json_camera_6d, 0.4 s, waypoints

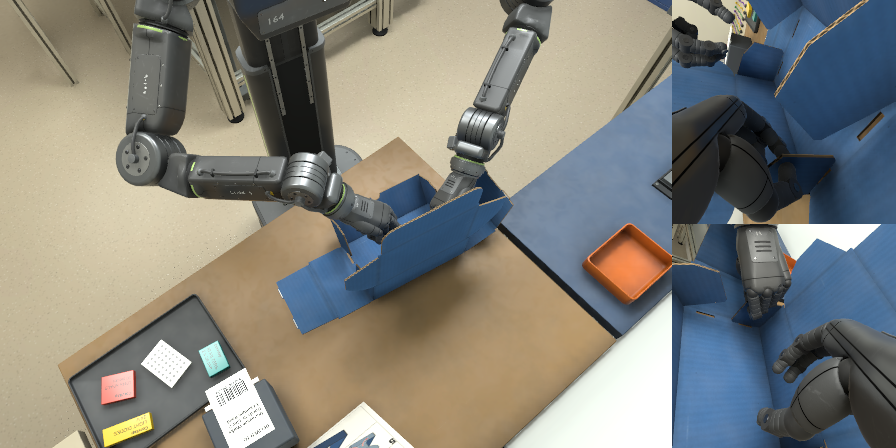R 76 13 931, 16 50 85, 97 6 -22, 32, tips 12 17 104, 20 62 105, 5 62 105, -8 34 55, -18 33 50. L 231 6 997, 28 79 54, 83 -49 29, 0, tips 14 -31 90, 16 -43 92, 5 -38 53, -8 -35 47, -18 -35 43. Base. Camera 938, -6 -47 -88
{"right": {"position": [0.076, 0.013, 0.931], "rotation": [0.159, -0.865, 0.476, 0.974, 0.058, -0.219], "gripper": 0.032, "thumb": [0.012, 0.017, 0.104], "index": [0.020, 0.062, 0.105], "middle": [0.005, 0.062, 0.105], "ring": [-0.008, 0.034, 0.055], "little": [-0.018, 0.033, 0.050]}, "left": {"position": [0.231, 0.006, 0.997], "rotation": [-0.489, -0.363, 0.794, 0.826, -0.487, 0.286], "gripper": 0.000, "thumb": [0.014, -0.031, 0.090], "index": [0.016, -0.043, 0.092], "middle": [0.005, -0.038, 0.053], "ring": [-0.008, -0.035, 0.047], "little": [-0.018, -0.035, 0.043]}, "base": [0.000, 0.000, 0.000]}

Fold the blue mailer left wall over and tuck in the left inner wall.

{"right": {"position": [0.046, 0.013, 0.933], "rotation": [-0.131, -0.836, 0.533, 0.946, -0.267, -0.185], "gripper": 0.032, "thumb": [0.013, 0.017, 0.104], "index": [0.020, 0.062, 0.105], "middle": [0.005, 0.062, 0.105], "ring": [-0.009, 0.034, 0.056], "little": [-0.018, 0.033, 0.050]}, "left": {"position": [0.233, 0.008, 1.000], "rotation": [-0.490, -0.367, 0.791, 0.824, -0.492, 0.282], "gripper": 0.000, "thumb": [0.018, -0.050, 0.077], "index": [0.020, -0.024, 0.076], "middle": [0.005, -0.038, 0.053], "ring": [-0.008, -0.034, 0.048], "little": [-0.018, -0.034, 0.043]}, "base": [0.000, 0.000, 0.000]}
